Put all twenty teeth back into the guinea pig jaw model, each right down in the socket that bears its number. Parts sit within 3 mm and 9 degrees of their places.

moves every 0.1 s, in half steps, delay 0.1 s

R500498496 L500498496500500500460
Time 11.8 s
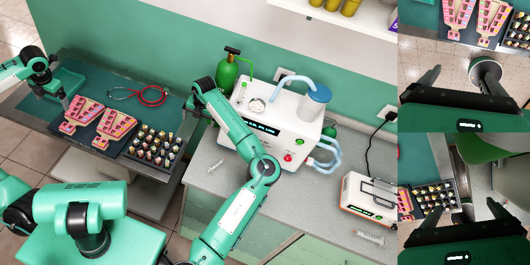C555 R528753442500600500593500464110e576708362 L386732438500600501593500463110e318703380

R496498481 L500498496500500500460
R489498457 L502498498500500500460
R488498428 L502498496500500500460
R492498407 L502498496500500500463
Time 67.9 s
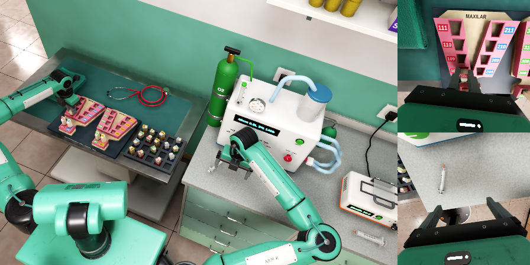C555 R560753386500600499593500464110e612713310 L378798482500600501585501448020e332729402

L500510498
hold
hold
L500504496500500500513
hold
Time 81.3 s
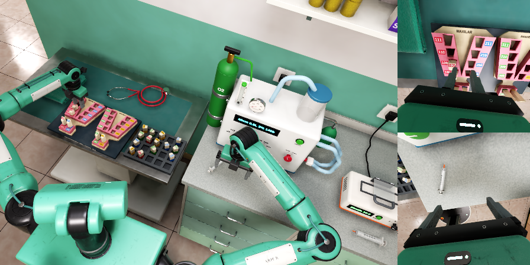C555 R560753386500600499593500464110e612713310 L389788485499600500584501445033e338726407

L568498451500586500500e511498509
L570496451498586500500e515494512
L570498451498586500500e515500512
L568500451500584498500e515502512
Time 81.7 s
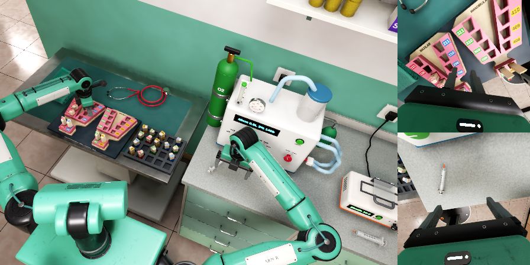C555 R560753386500600499593500464110e612713310 L404788475499600500533500405033e339726408

L566498451500584498500e519500514
L568496451498586498500e526498519
L568498451498586500500e526502519
L569498453500586498500e528498519
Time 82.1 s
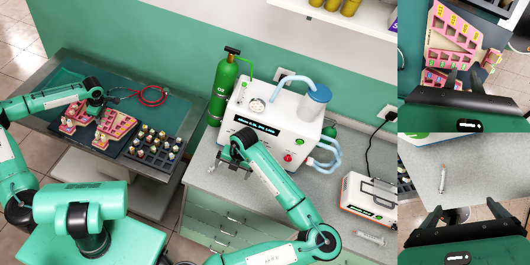C555 R560753386500600499593500464110e612713310 L418788464499600500468500405033e342725411

L567498453500586498500
L566496451500586500500
L568498451498586500500
L570498451498586498500e544500525
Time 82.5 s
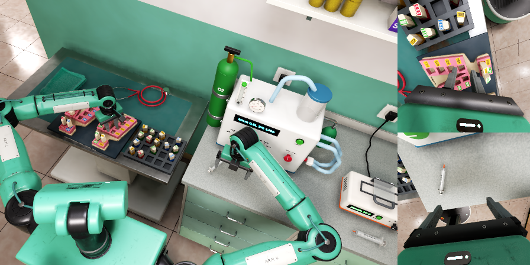C555 R560753386500600499593500464110e612713310 L434788454499600501417500445033e348725415

L565500453500584498500e542498523
L565498453500584498500e546500523
L566500451498584500500e550498523
L566504451498586500500
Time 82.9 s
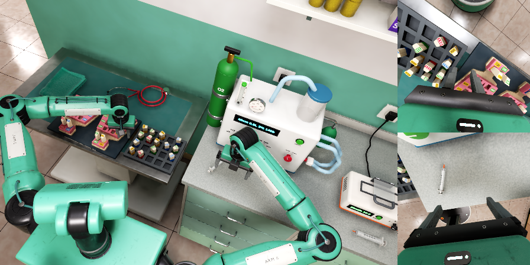C555 R560753386500600499593500464110e612713310 L449789443500600500400500507033e357725420

L563512454500582498500
L557522460500572498500
L546528467500560500500
L531528477500540500500
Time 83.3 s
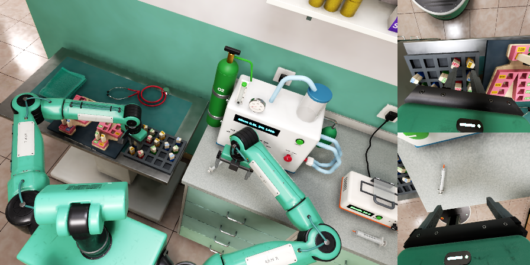C555 R560753386500600499593500464110e612713311 L463793434499600500424499565033e371728425

L516524486500522498500e519508506
L505514492500510498500
L500508496
hold
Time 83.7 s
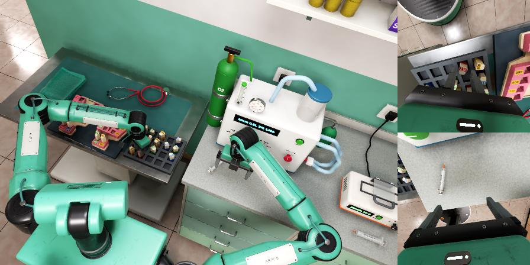C555 R560753386500600499593500464110e612713310 L465797432500600500432500573033e374728426

hold
hold
L498500498
hold
hold
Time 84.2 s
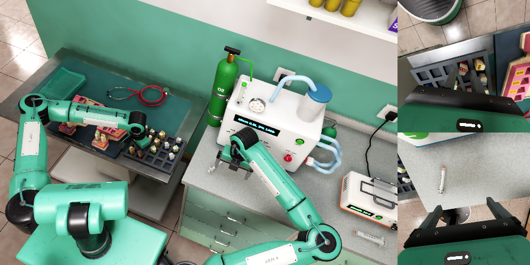C555 R560753386500600499593500464110e612713310 L465798432500600500431500573033e374729426

L496500500
hold
hold
hold
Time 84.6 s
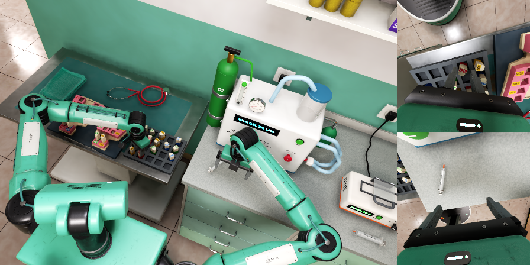C555 R560753386500600499593500464110e612713310 L465798432500600500431500573033e373729426

L500504498
L500510498
L498520498
L498526498
L498522500
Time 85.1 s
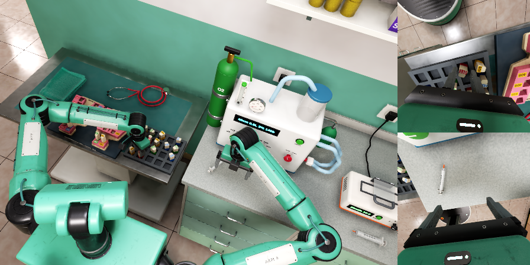C555 R560753386500600499593500464110e612713310 L465801432500600500431500573033e374731426

L498512500
L498504498
hold
hold
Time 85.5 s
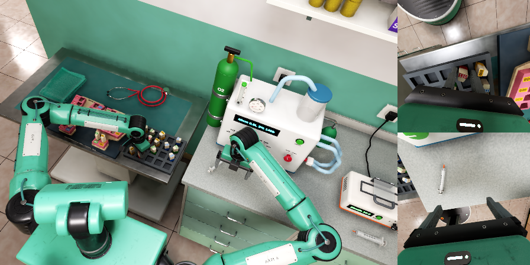C555 R560753386500600499593500464110e612713310 L465804432500600500431500573033e374732426

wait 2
L500498500
hold
L500496500
hold
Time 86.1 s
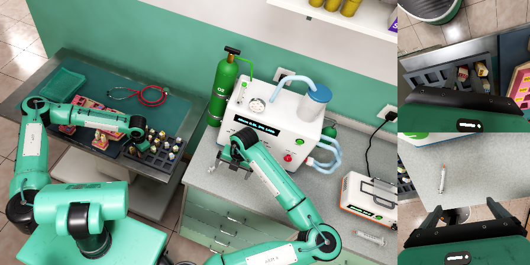C555 R560753386500600499593500464110e612713310 L465804432500600500431500573033e374732426

hold
hold
L498500498500500500486
hold
hold
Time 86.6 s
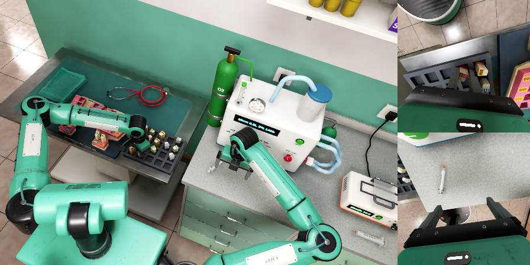C555 R560753386500600499593500464110e612713310 L465804432500600500431500573023e374732426

hold
L498494500500500500495
L498486500
L496464502500494500500
L491436505500488500500
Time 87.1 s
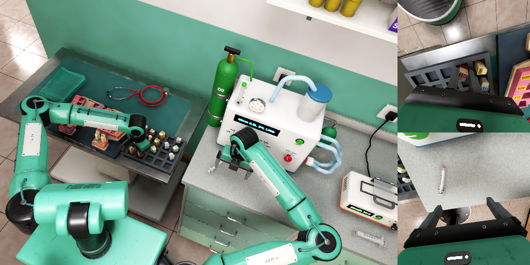C555 R560753386500600499593500464110e612713310 L465802432500600500431500572022e374732426

L478422516500474500500e481462494
L463424526500456500500e467462488
L450444537500440500500e461478486
L441472546500426502500e454492483
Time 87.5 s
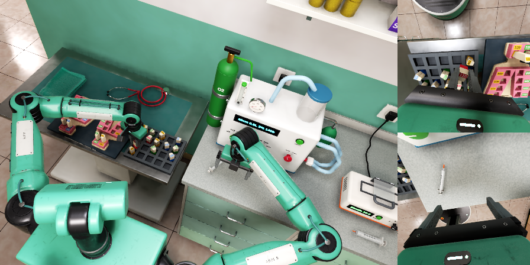C555 R561753386500600499593500464110e612713310 L458785438500600500411500546022e366724423

L436490551500418502500e458496483
L432500551500416502500e458498481
L432498551500414500500
L432498551502416500500
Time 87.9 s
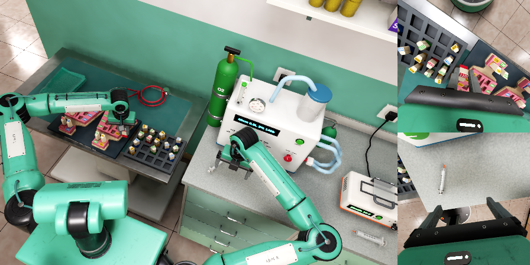C555 R560753386500600499593500464110e612712310 L445785448500600499400500492022e358723420

L432496553502416502500
L432500551500416502500
L434500551500414502500e475496485
L434498551502414502500
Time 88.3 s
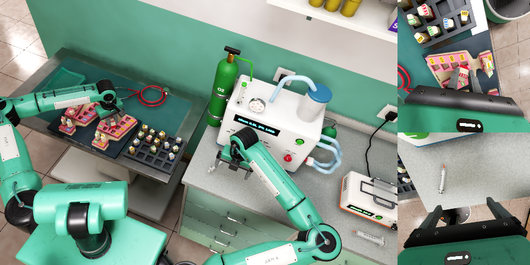C555 R560753386500600499593500464110e612713310 L428785461500600499432499427022e348724415

L434496551502416502500
L432498551502416500500
L432500551502416500500
L434498551500414502500e494496495
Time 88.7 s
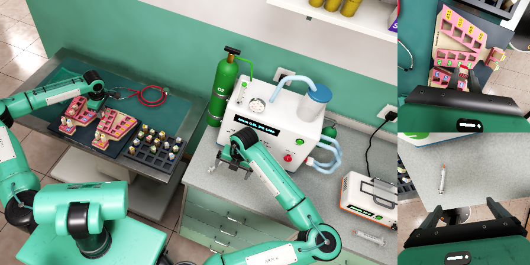C555 R560753386500600499593500464110e612713310 L415784472500600500482500402022e344724412

L432498551500414502500
L434496551502414500500
L434498551502414500500
L434498551502416502500e508496505
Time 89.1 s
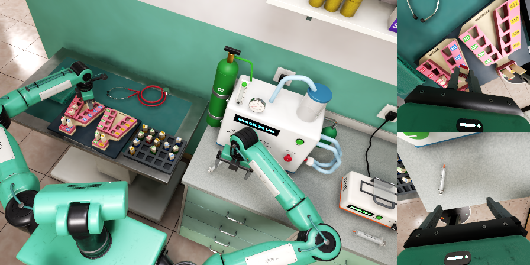C555 R560753386500600499593500464110e612713310 L401784483500600500546499411022e342724411

L434500549500418502500
L441502548502422502500
L447510541502432502500
L459518530502448500500
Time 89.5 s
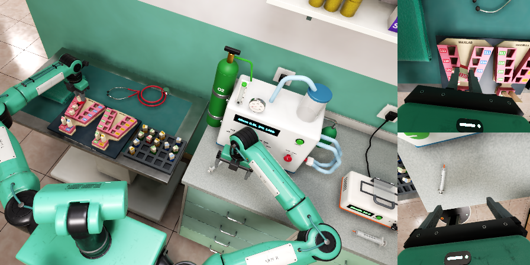C555 R560753386500600499593500464110e612713310 L387785495500600499589500454022e344725412

L472524517502466500500
L487524507500482500500
L498516502
L500510500
